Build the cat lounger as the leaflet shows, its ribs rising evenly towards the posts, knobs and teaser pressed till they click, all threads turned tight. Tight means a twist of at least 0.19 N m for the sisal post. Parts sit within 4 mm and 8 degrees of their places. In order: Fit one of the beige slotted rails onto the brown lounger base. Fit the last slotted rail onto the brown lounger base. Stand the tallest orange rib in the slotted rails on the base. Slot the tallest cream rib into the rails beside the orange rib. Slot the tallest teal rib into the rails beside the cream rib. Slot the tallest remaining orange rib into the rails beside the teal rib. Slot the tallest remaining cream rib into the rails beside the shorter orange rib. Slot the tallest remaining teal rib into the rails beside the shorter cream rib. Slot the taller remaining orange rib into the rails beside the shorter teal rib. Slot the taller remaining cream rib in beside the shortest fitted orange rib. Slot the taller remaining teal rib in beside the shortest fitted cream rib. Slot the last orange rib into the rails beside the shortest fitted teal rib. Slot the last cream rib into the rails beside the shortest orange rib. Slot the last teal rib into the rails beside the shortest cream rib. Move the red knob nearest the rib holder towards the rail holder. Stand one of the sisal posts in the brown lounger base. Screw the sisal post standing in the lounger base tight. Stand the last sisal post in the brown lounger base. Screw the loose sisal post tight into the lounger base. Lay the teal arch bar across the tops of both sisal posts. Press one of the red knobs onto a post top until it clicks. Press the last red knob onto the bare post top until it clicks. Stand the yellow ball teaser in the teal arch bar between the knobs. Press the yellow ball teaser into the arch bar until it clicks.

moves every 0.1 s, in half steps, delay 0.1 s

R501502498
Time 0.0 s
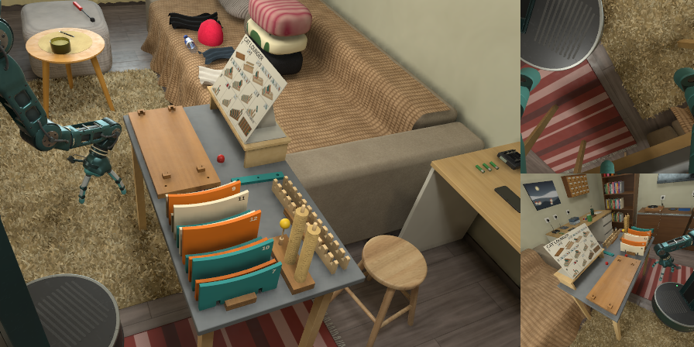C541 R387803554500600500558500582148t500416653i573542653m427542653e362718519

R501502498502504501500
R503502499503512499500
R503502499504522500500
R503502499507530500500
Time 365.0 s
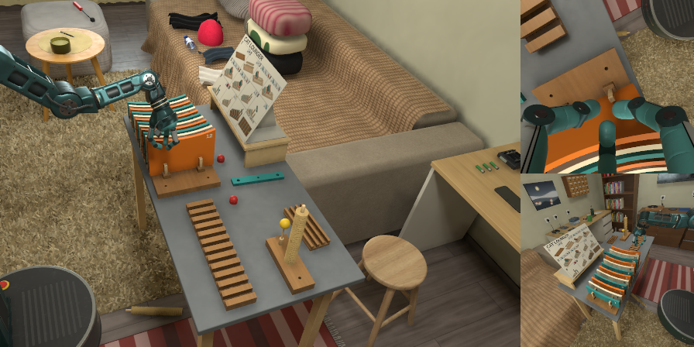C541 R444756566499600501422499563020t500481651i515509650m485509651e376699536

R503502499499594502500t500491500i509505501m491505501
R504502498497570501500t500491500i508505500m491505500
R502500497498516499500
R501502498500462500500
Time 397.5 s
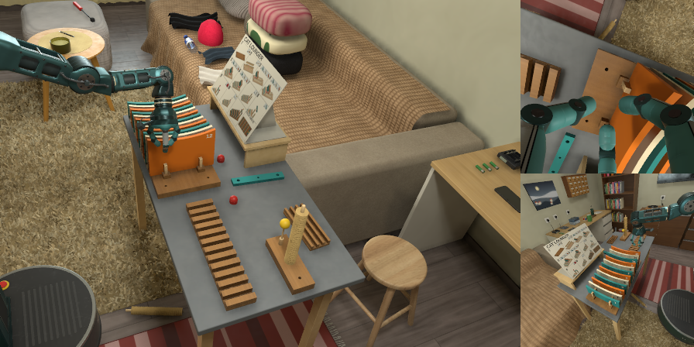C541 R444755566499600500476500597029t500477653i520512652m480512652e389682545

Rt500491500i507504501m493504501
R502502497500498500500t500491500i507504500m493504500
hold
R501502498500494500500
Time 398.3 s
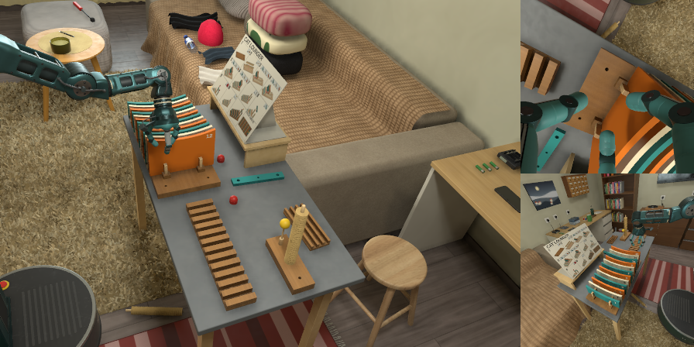C541 R444755566499600500457499590047t500467653i527516652m473516652e385688543

R499504497501392498500
R499502497501392498500t500503500i498499500m502499500
R502502497501392498500t500505500i496498500m504498500
R502504497503394499500t500505500i496498500
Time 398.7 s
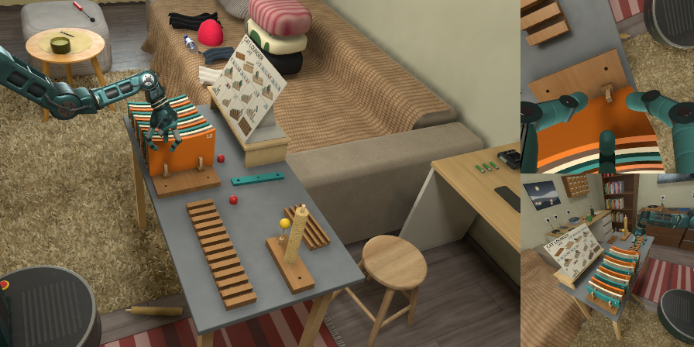C541 R444755566499600500408499538046t500468653i527516652m473516652e375701534

R504504498503406499500t500505500i496498500m504498500
R504502498501428498500t500505500i496498500m504498500
R502502497500482500500t500501500i499500500m501500500
R501502498500538500500t500506498i492496497m507496497
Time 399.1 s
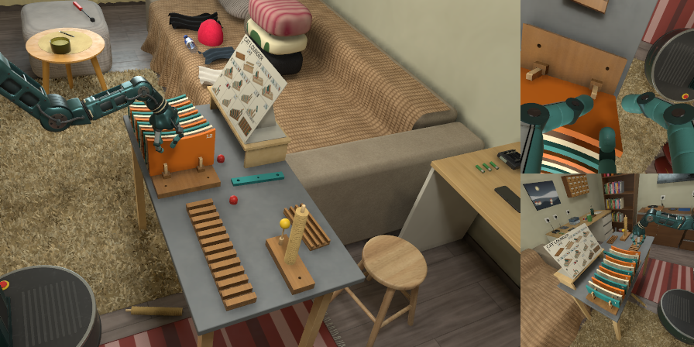C541 R444755566499600500403500474035t500475653i523513652m477513652e371706528

R500504500499582502500t500501500i498499500m501499500
R502504501499602502500t500504499i496498499m504498499
R503502499500608500500t500508497i491495496m509495496
R503502499498610499500t500499501i501501501m499500501
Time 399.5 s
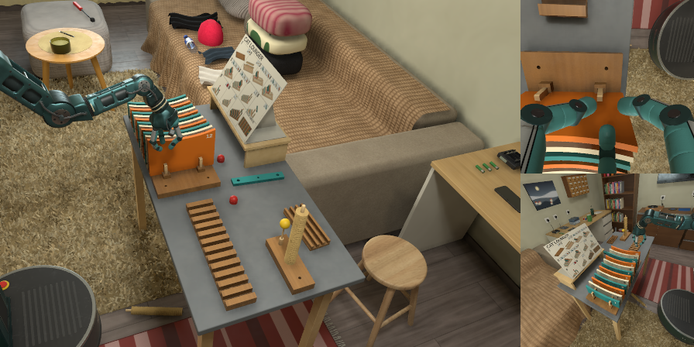C541 R444756566498600501402498519027t500478652i519511652m481511651e373703532

R503502499497610501500
R503500499497606501500t500494502
R503500499499594502500
R503502499500576500500
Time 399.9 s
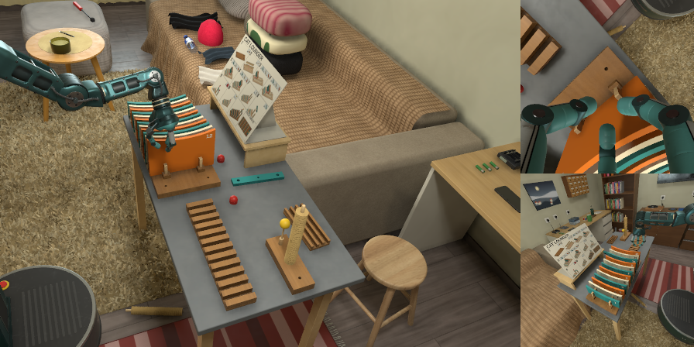C541 R444756566499600501443499582027t500478653i519511652m481511652e382693541

R502502497500544500500
R502502497499516502500
hold
R503500499500500500500
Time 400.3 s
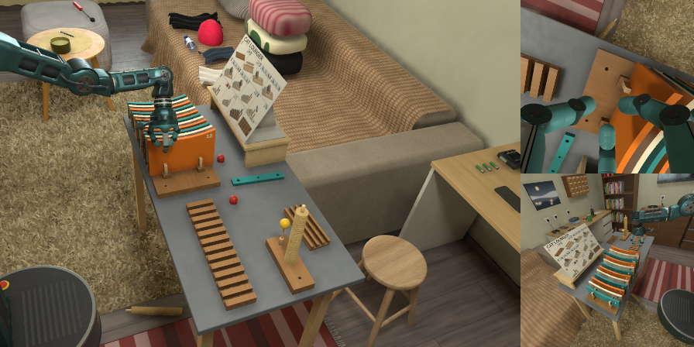C541 R444756566499600500476499597029t500477653i520511652m480511652e389683545

hold
hold
R502504501500498500500t500497500i503502500m497502500
Rt500492500i508504500m492504500
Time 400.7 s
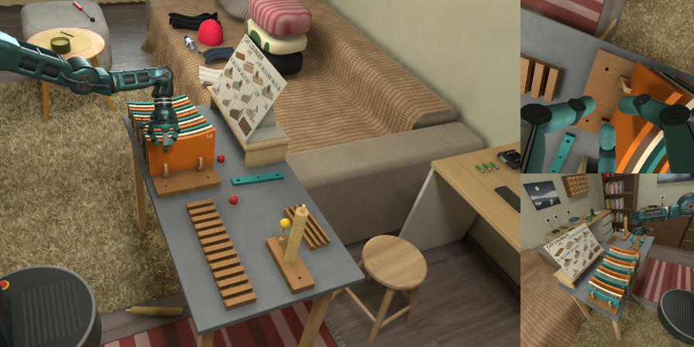C541 R444755566499600500476500597029t500477653i520511652m480511652e389683545

R501504498t500492500i508504500
R502502497500494500500m495503500
R501502498500472500500
R503502499502446501500
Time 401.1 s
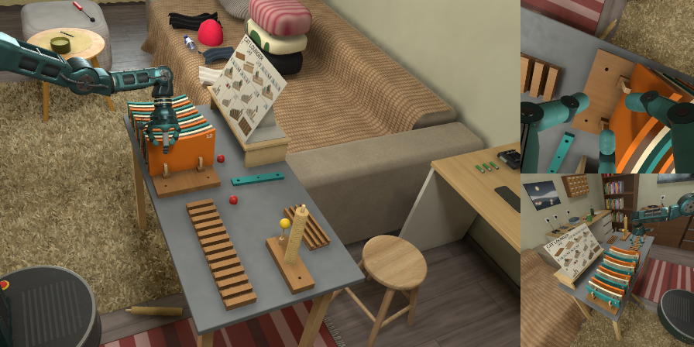C541 R444755566499600500474500597046t500468653i527516652m473515652e388683545

R501504498502418501500
R501504498501402498500
R499504497501392498500
R501502498501390498500t500503500i497499500m502499500
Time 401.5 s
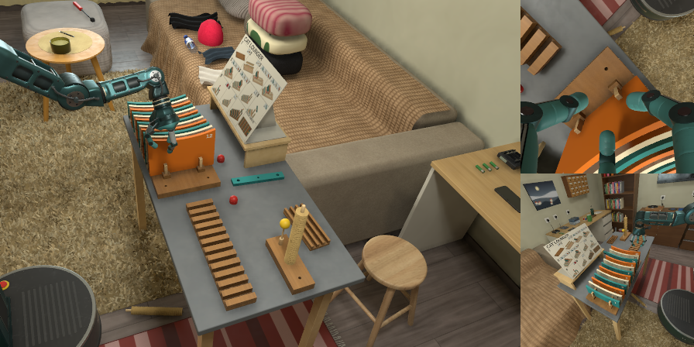C541 R444756566499600500429499571047t500468653i528516653m472516652e379696539

R502502497501390498500t500505500i496497500m504498500
R502504497501394498500t500505500
R502504497503406499500t500505500i496497500m504498500
R504502498503430499500t500504500i496497500m504498500
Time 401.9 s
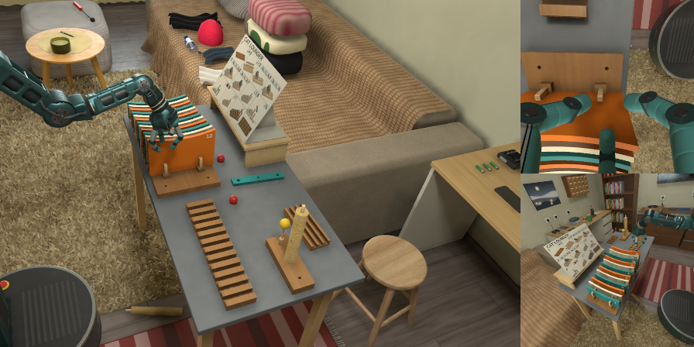C541 R444755566499600500400499501040t500472653i525514653m475514652e372705530

R504502498500484500500t500501500i499499500m501499500
R501504498500540500500t500506498i492496497m507496497
R500504500499580502500t500501500i499499500m502499500
R500502500499600502500t500503499i496498499m504498499
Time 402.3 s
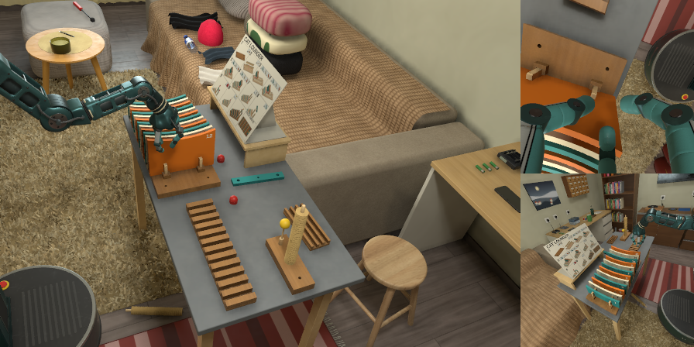C541 R444756566499600500401499485031t500477652i520512652m479512652e372706528

R503502499499608502500t500498501i502501501m499501501
R503502499498610499500m499501501
R504502498498610499500
R503502499497606501500
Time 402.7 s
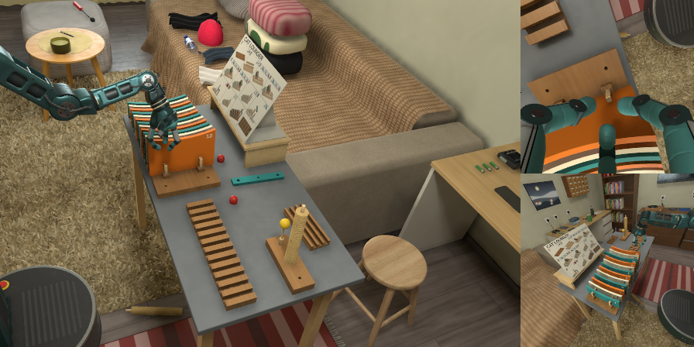C541 R444756566499600501417498555028t500477652i519511652m481511652e377699536

R503500499499594502500
R503500499499576502500
R502502497499544502500
R501502498500516500500
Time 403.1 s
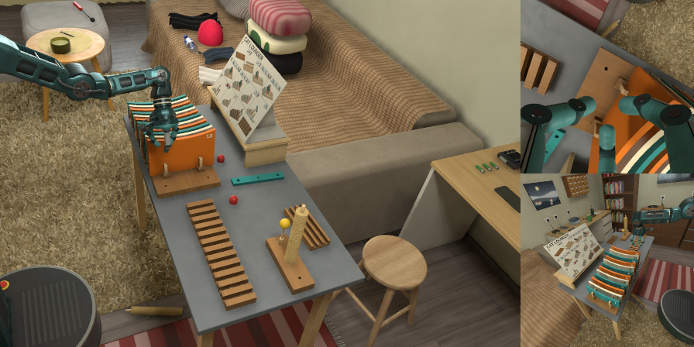C541 R444756566499600501469499595029t500477652i520511652m480512652e387685544

R501502498
R501502498500500500500
R503502499
hold
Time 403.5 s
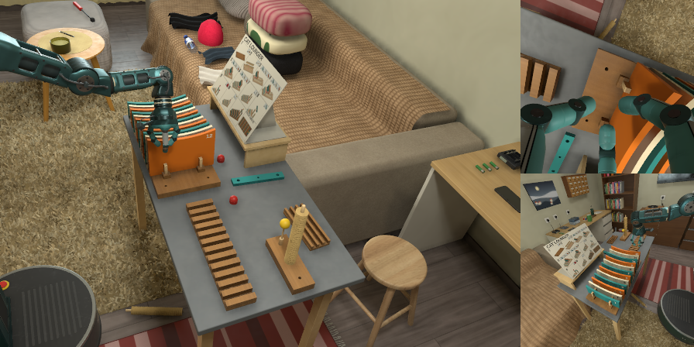C541 R444755566499600501476499597029t500477652i520511652m480512652e388683545

hold
Rt500497500i503502500m497502500
R501502498500498500500t500491500i508504500m492504500
hold
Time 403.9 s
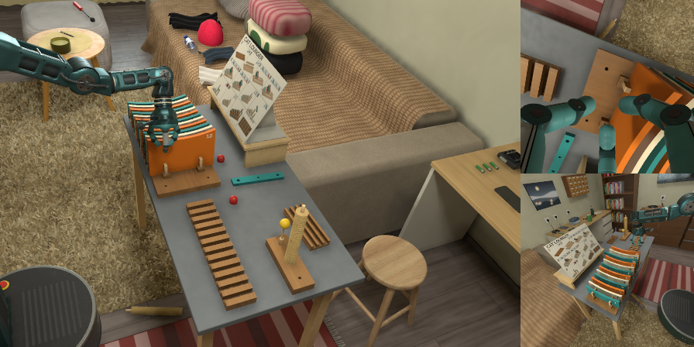C541 R444755566499600500476499597031t500476653i520512652m479512652e389683545

R501502498500494500500
R503502499500472500500
R503504499500446500500i501501500
R501506498502418501500
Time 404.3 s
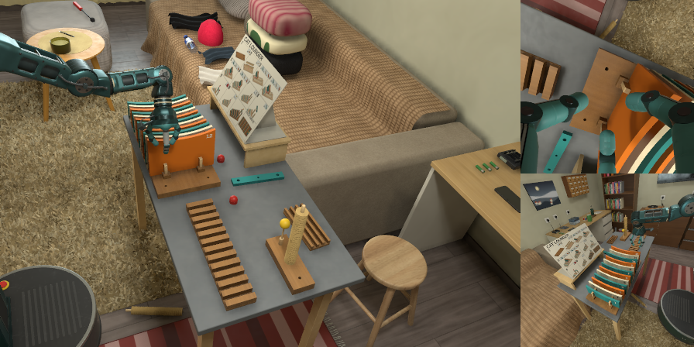C541 R444755566499600500468499595047t500468652i527516652m473516652e387685544

R501504498503400499500
R500502496501392498500
R500502496501392498500t500503500i498499500m502499500
R502504497501392498500t500505500i496498500m504498500
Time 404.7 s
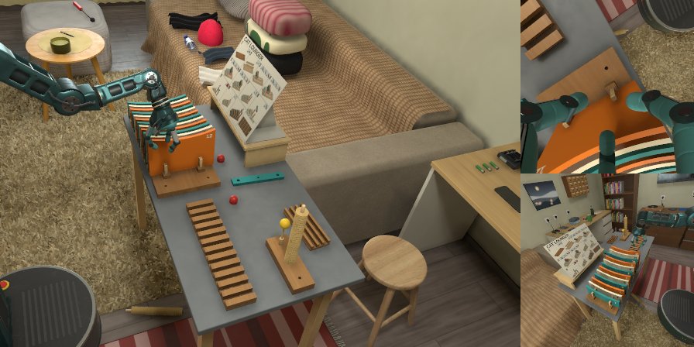C541 R444755566499600501417499555047t500468652i528516652m472516652e377699537

R501504498501394498500t500505500
R504502498501406498500t500505500i496498500m504498500
R504502498501428498500t500504500i496498500m504498500
R502502497500484500500t500503500i496498500m504498500
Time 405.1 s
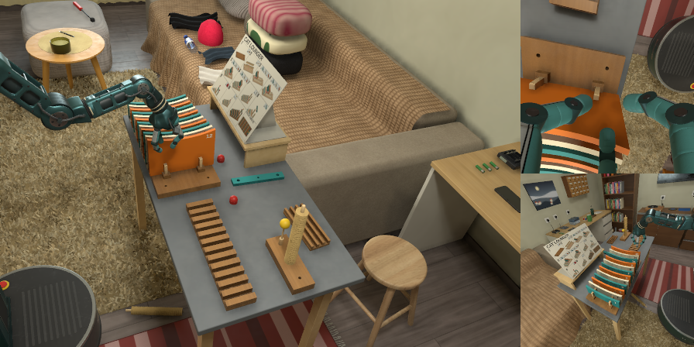C541 R444755566499600500401499485038t500474652i524514652m476514652e372706529

R499504497500540500500t500505498i494496498m506496498
R500504500501580503500t500501500i499499500m501499500
R502504501499600502500
R504502500497608501500
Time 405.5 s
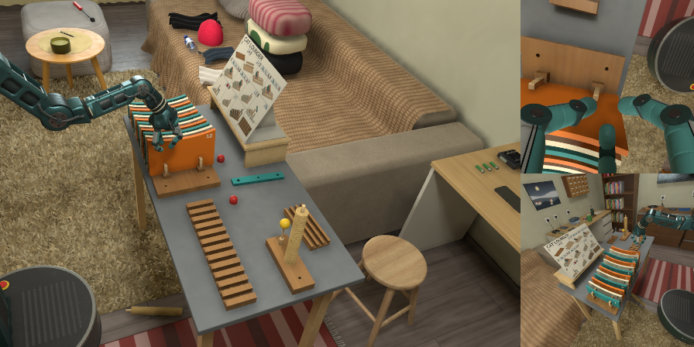C541 R444756566499600501400499500027t500478651i519511651m481511651e372705530

R503502499498610499500
R503500499498610499500
R503502499499606502500
R503500499499594502500
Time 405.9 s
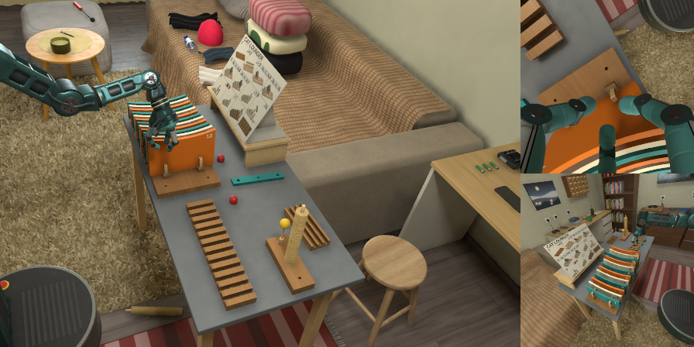C541 R444756566499600501429499570029t500477652i520512652m480512652e379696539

R502502497499576502500
R502502497498546499500
hold
hold
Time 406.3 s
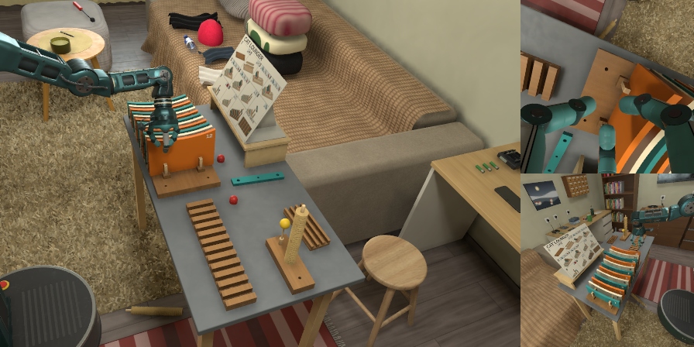C541 R444756566500600500475499597029t500477652i520512652m480512652e388683545

hold
Rt500494500i505503500m495503500
R503502499502498501500t500491500i508504500m492505500
Rt500492500
